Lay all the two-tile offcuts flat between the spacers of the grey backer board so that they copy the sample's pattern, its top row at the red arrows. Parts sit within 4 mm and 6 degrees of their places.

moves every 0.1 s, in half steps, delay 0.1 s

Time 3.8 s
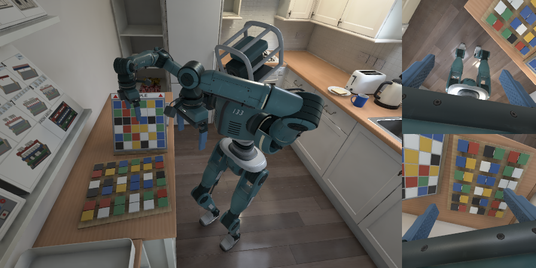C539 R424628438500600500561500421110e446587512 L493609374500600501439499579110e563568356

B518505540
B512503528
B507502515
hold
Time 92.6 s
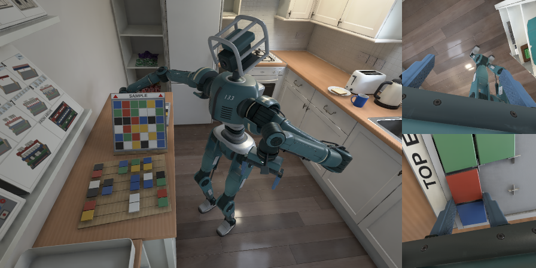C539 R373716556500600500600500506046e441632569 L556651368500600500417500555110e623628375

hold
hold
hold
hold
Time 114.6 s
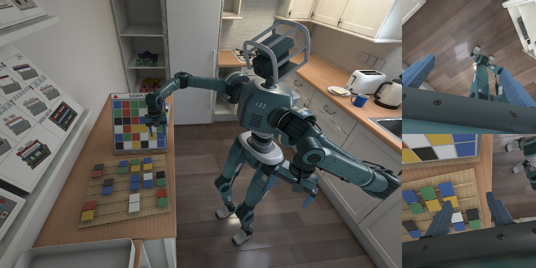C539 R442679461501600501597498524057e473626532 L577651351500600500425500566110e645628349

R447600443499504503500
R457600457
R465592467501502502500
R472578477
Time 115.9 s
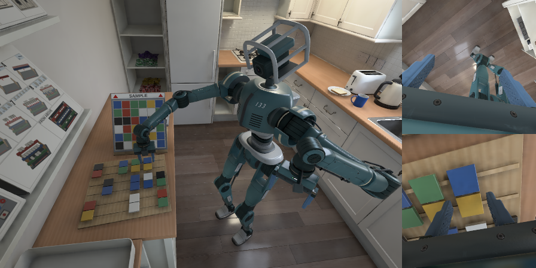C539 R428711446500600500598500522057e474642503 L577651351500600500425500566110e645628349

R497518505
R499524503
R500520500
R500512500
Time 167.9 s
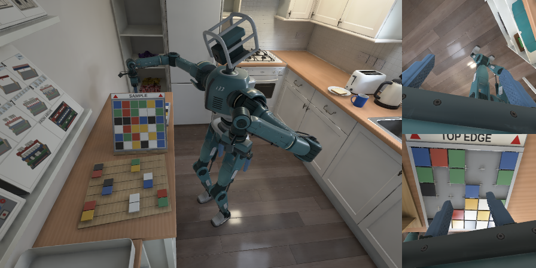C539 R385674582499600500465500594057e454621612 L535651390500600500425500566110e602628388

R538404421499470498500
R547406422499468498500
R554408426499466498500
R564412430499466498500
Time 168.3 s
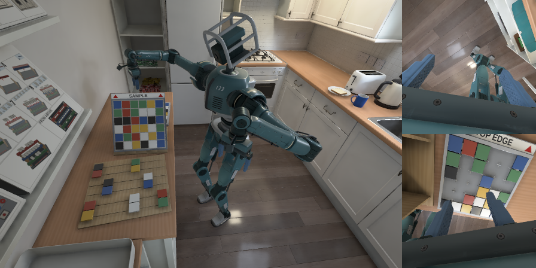C539 R394653566499600500446499584057e452615610 L535651390500600500425500566110e603628388

R569418432499464498500
R567434439499466498500e496468487
R559452448499472496500
R543468463499480496500
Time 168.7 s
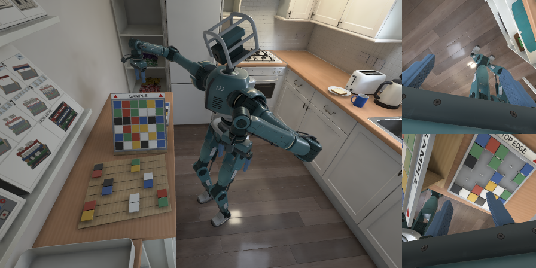C539 R408636552499600500426499567057e451609607 L535651390500600500425500566110e603628388

R526482477499488498500
R511492488
hold
hold
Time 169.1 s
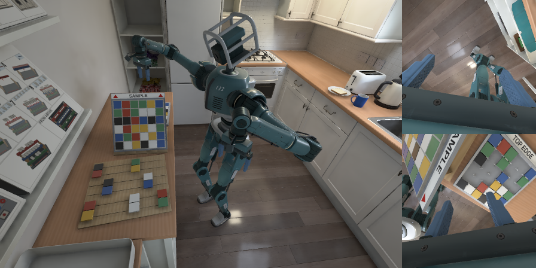C539 R415631546500600500420500560057e450607605 L535651390500600500425500566110e602628388

hold
hold
B501501501
B504504508
B509511521
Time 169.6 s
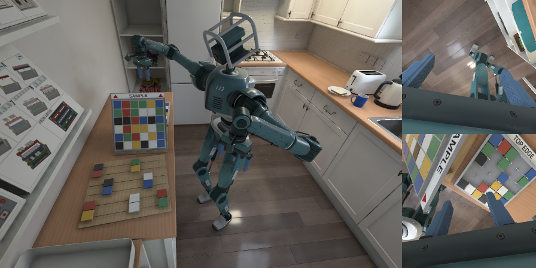C539 R414631546500600500420500559057e450607604 L535651390500600500425500566110e603628388

B515519536
B520526549
B524531558
B526533563
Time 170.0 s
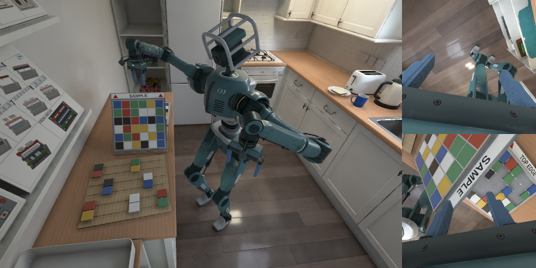C539 R410631524500600500414500551057e440607586 L545651381500600500418500558110e613628385

B526534565
B525533562
B522529555
B518523545
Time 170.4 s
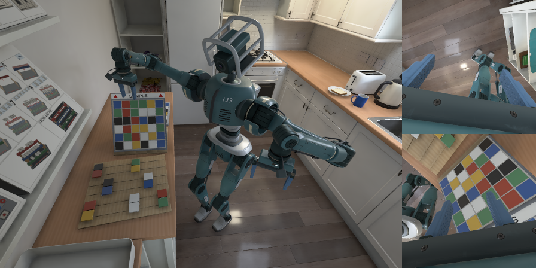C539 R408631480500600500406500534057e425607546 L568651364500600500409500541110e633628382

B513516531
B507508516
R499500504
hold
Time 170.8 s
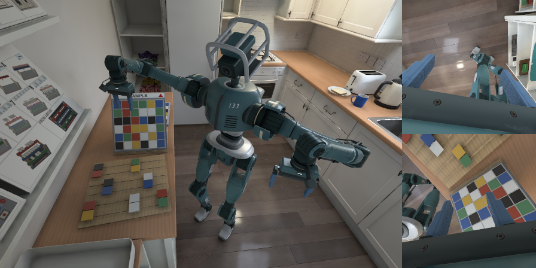C539 R411631456500600501403500525057e421606524 L581651358500600500405500532110e644628382

hold
hold
hold
hold
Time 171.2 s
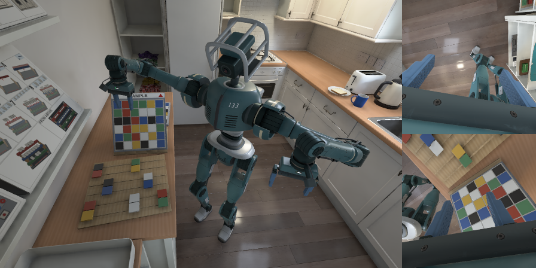C539 R410631457500600500403500525057e421607525 L581651358500600500405500532110e644628382

hold
R503508491500498500500
R509518476500496500500
R514534458500494500500
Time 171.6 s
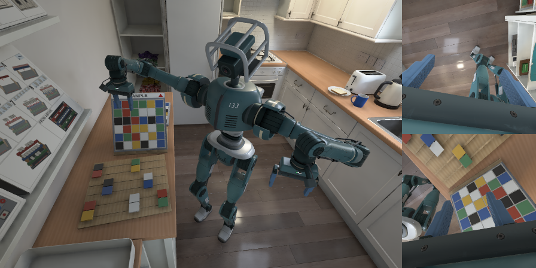C539 R411632456500600500403500524057e421607524 L581651358500600500405500532110e644628382

R521546445500490500500
R525560433500488500500
R527570425500486500500
R527580425498484501500
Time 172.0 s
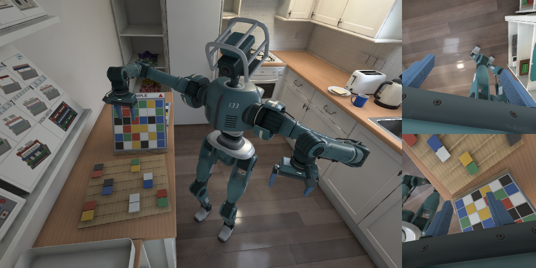C539 R415641445500600501402500518057e419606517 L581651358500600500405500532110e644628382

R525586431497484499500e491504444
R520590437499486498500e491510446
R514592439498486501500
R507598441498484501500
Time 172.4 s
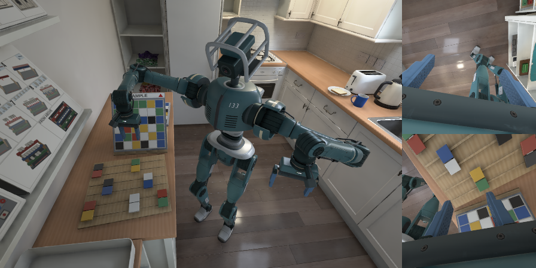C539 R420659430500600501400500506057e417607504 L581651358500600500405500532110e644628382

R496600447498484501500
R483600451497484499500
R467596456497486499500
R448592460500486500500
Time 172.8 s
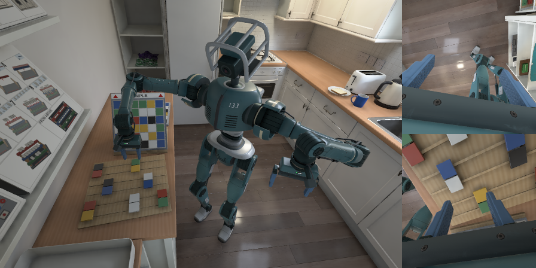C539 R420680418500600500400500495057e415615492 L581651358500600500405500532110e644628382

R435586466501488502500
R420578473498490501500
R412568480498490501500
R413554483498492501500
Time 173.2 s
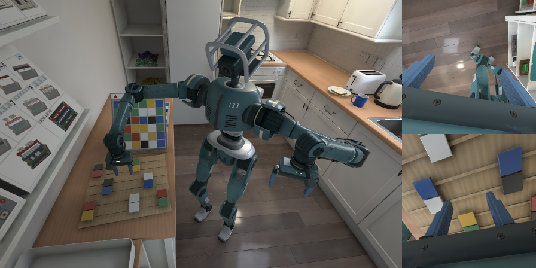C539 R407699410501600501401501486057e416625481 L581651358500600500405500532110e644628382

R421544487499492503500
R434532491499494503500
R446522496501496502500
R461514497500498500500
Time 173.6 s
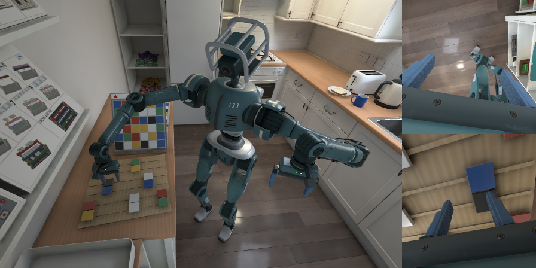C539 R390709407500600500402500480057e420633472 L581651358500600500405500532110e644628382

R477510499
R487504500
hold
hold
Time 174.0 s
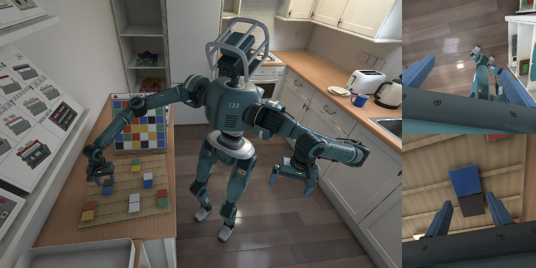C539 R384711406501600500402501479057e422636468 L581651358500600500405500532110e644628382

hold
R499516498
R501530496
R503528497
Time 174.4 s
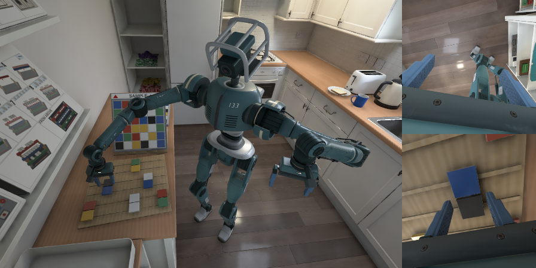C539 R384713406500600500402500479057e422636467 L581651358500600500405500532110e644628382

R500514500
R500506500
R500502500
hold
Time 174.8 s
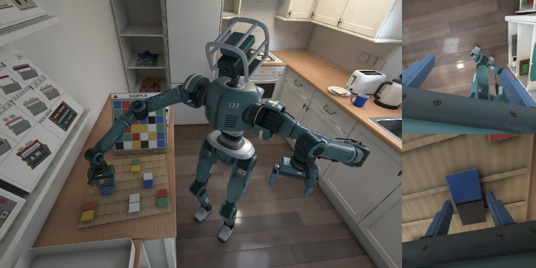C539 R385716406500600500402500479057e423639466 L581651358500600500405500532110e644628382

R500500500501500502481
hold
hold
hold
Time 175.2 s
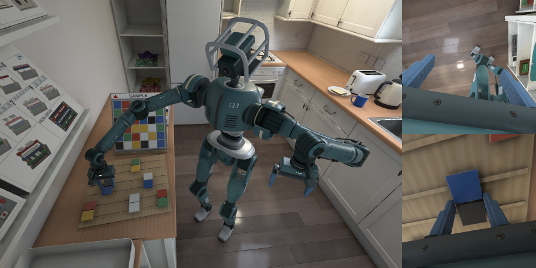C539 R385716406500600500402500479046e423639466 L581651358500600500405500532110e644628382

hold
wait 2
R500486500
R503474501
R519470507500508500500
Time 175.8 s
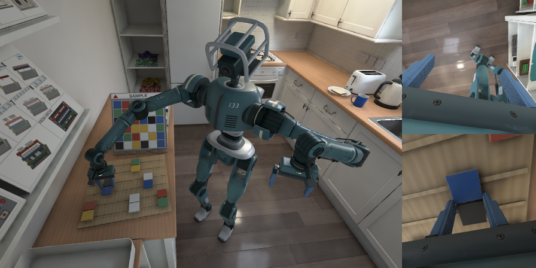C539 R385715406500600500402500479046e423638466 L581651358500600500405500532110e644628382

R541472517500520500500e476460543
R562464524500532500500e474454563
R577452532499540498500e475452567
R583436537499546498500
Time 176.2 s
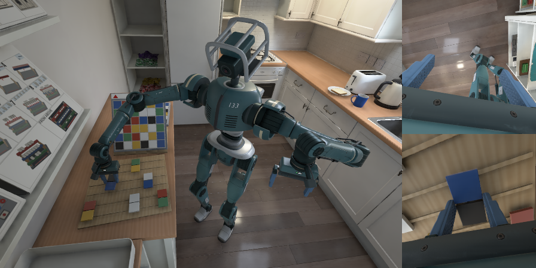C539 R393708409499600500400499492046e418630475 L581651358500600500405500532110e644628382

R584422541500552500500
R576408543500556500500
R564398543502556499500
R551392543501556497500
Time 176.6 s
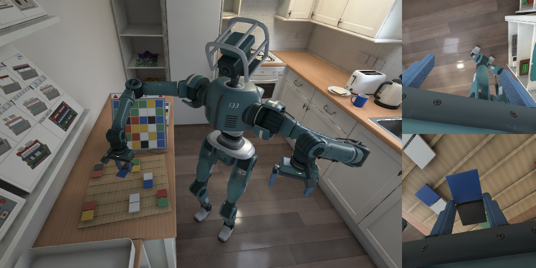C539 R410693418499600499404499529046e415619491 L581651358500600500405500532110e644628382

R541388544501558497500
R531388547502556499500e508458552
R524386549502556499500e511458549
R516386552502558499500e512464553
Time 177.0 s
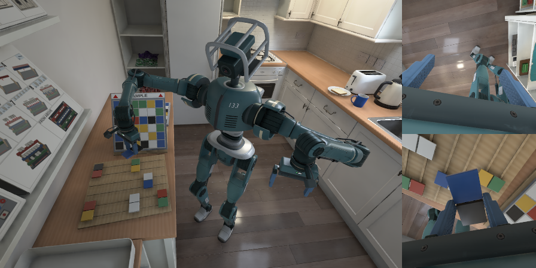C539 R420670428500600499424500566046e416610503 L581651358500600500405500532110e644628382

R509390556502560499500
R498396566502560499500
R487404571500558500500
R475420569500552500500
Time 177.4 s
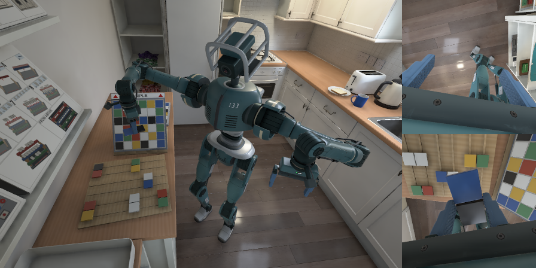C539 R422647440500600500459500591046e419605514 L581651358500600500405500532110e644628382

R468436558502542499500
R473458540502530499500
R480474523502518499500
R489486512500508500500
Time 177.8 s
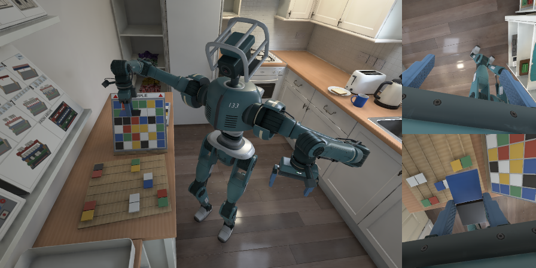C539 R417633453500600500490500599046e421605523 L581651358500600500405500532110e644628382

hold
hold
hold
B497498496
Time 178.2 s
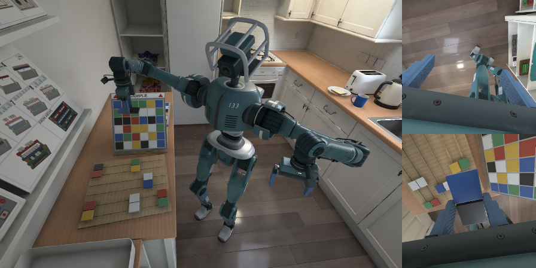C539 R415632454500600500493500600046e421605523 L581651358500600500405500532110e644628382

B489493486
B478486472
B467479457
B459474446
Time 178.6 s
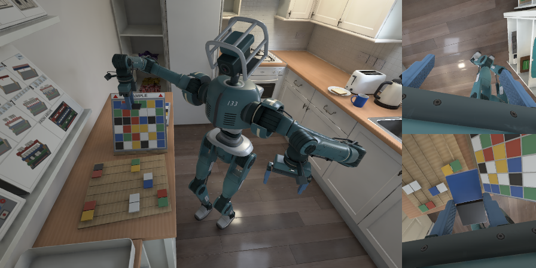C539 R415632468500600500499500600046e424605534 L575651363500600500407500538110e641628384

B454471440
B451470437
B452471437
B455474442
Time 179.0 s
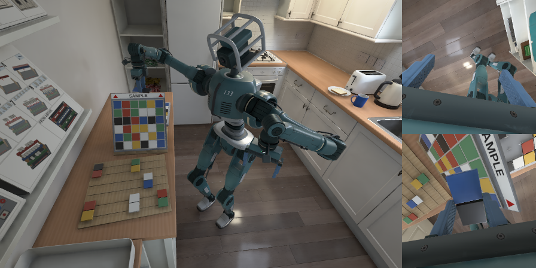C539 R421632522500600499519501598046e445605587 L556651386500600500417500556110e624628393

B462478451
B472483464
B484489478
hold
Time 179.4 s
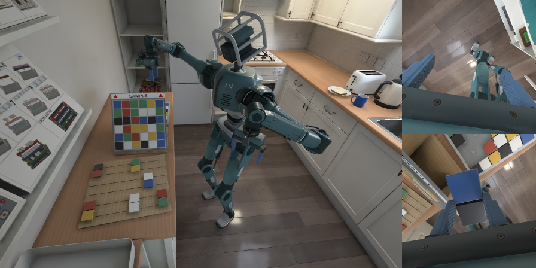C539 R430632550500600499530501595046e459605610 L549651400500600499424500565110e617628398

hold
hold
hold
hold
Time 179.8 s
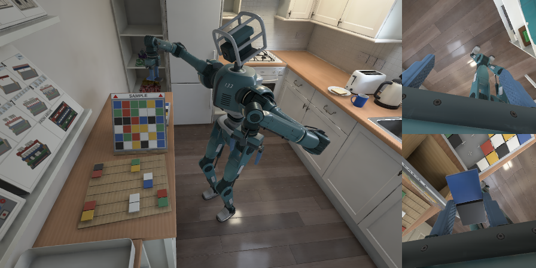C539 R430632550500600500530500595046e461605613 L548651400500600500424500565110e616628399

hold
hold
hold
hold
R490508509500506500500
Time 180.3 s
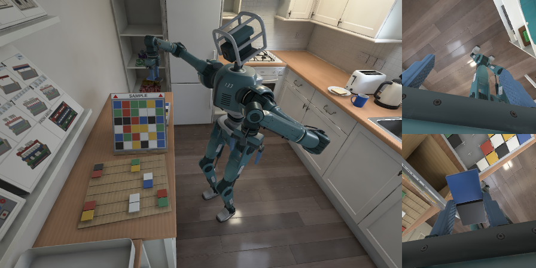C539 R430632550500600500531500595046e461605613 L548651400500600500424500565110e616628399

R477520520500514500500
R462536533500524500500
R451550543500532500500
R441570552500540500500
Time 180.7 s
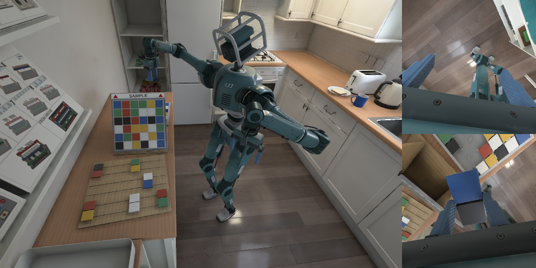C539 R425636554500600500540500592046e462607615 L548651400500600500424500565110e616628399

R437586560500544500500
R443596566501546502500
R451600570503544501500
R458600572503542501500
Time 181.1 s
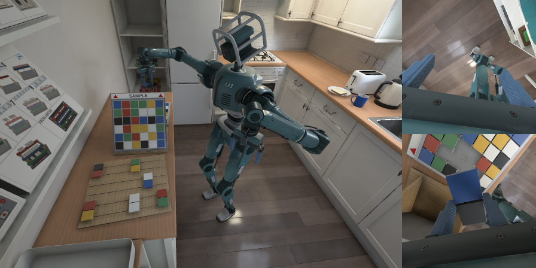C539 R412654567500600499567500575046e464615619 L548651400500600500424500565110e616628399

R460602573501542502500
R467604575501542502500
R470604577500542500500
R471604576500540500500
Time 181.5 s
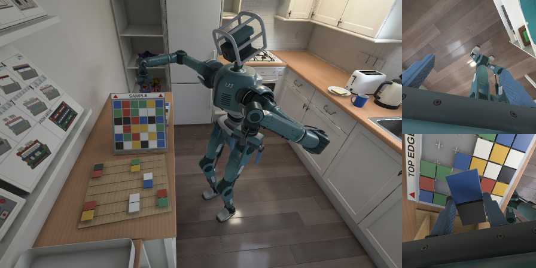C539 R404676582500600500587500550046e467621622 L548651400500600500424500565110e616628399

R473604575501540502500e499510496
R477594568501536502500e491508492
R481580558501530502500e488508487
R483564547501524502500e484508484
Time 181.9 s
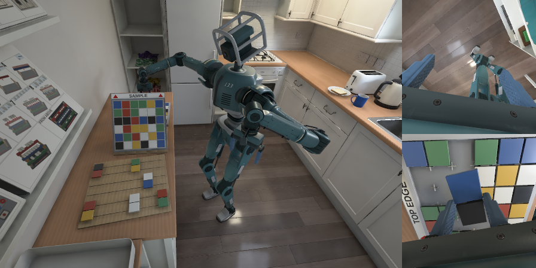C539 R398698598501600500597499523046e466624622 L548651400500600500424500565110e616628399

R487550538501520502500e483508486
R491534526500514500500e489510491
R497522516500508500500e494512495 Le498504501
R498510507500504500500
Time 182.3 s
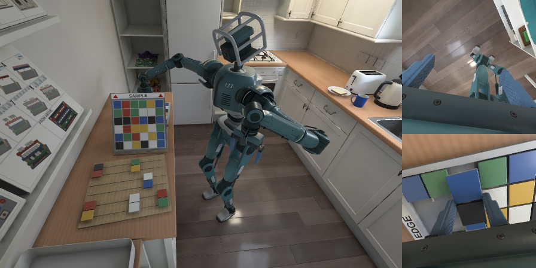C539 R395709607500600500600500508046e463626619 L548651400500600500424500565110e616629399

hold
hold
hold
hold
R499512498
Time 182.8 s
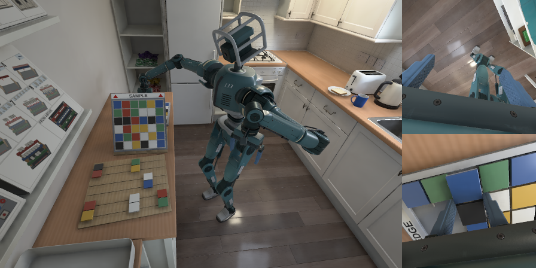C539 R394711608500600500600500506046e463627619 L548651400500600500424500565110e616629399

R499526498
R500524500
R502516499
hold
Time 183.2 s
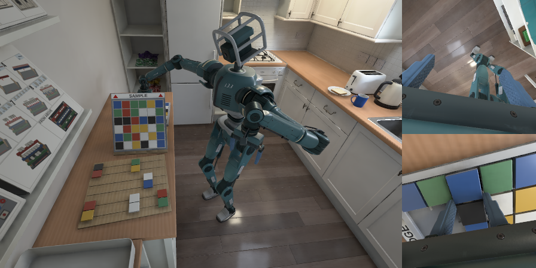C539 R394715607500600500600500506046e461628617 L548651400500600500424500565110e616629399

R500504500500500500511
hold
hold
hold
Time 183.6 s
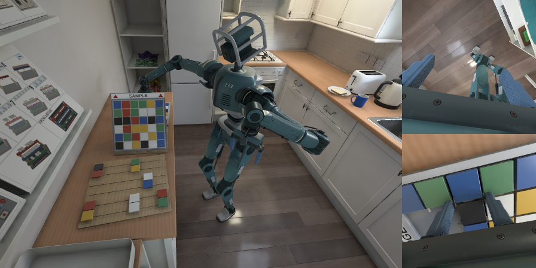C539 R395716607500600500600500506057e461628617 L548651400500600500424500565110e616629399

hold
hold
R500486500
R501474497
R505466488501502502500
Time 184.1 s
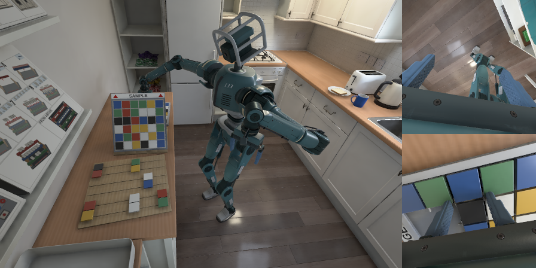C539 R394715607500600500600500506057e461628617 L548651400500600500424500565110e616629399

R511460476500504500500
R515446462500506500500
R520434452500506500500
R524422442500506500500
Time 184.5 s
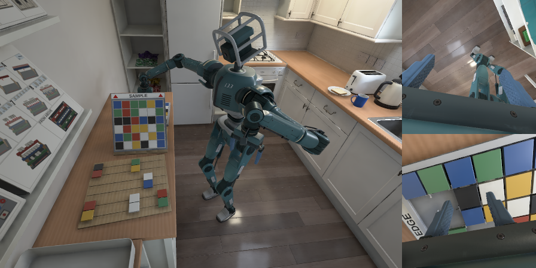C539 R397706602500600500600500503057e465626621 L548651400500600500424500565110e616629399

R526414437500508500500
R528412435500508500500
R528412435499508498500
R528412437499508498500
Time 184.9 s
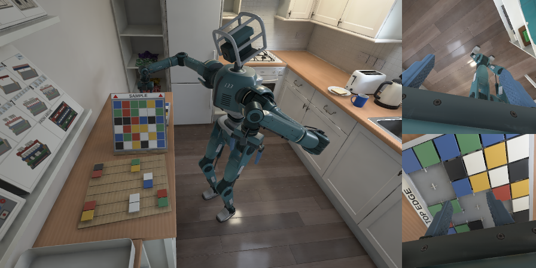C539 R402688589499600500600501498057e469624624 L548651400500600500424500565110e616629399

R528410437499506498500
R528410437499506498500
R528410437e484470484
R531408438500504500500
